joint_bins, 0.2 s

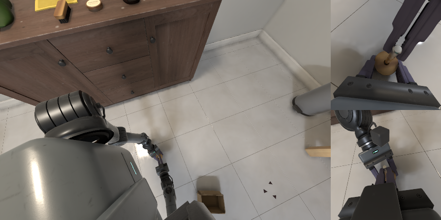R joints -5 17 -69 55 -8 17 -7, 123 36 104, 17 80 -57, 98 -20 0, 8. L joints -10 2 -12 32 -36 -3 121, 125 52 29, 12 -63 -76, -98 -19 0, 56. Torso joints 18. Base. Camera 190 47 1125, 19 31 -93, 85 -53 0

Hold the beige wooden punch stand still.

129 125 128 120 128 132 127 0 128 128 128 128 128 128 128 141 128 128 128 128
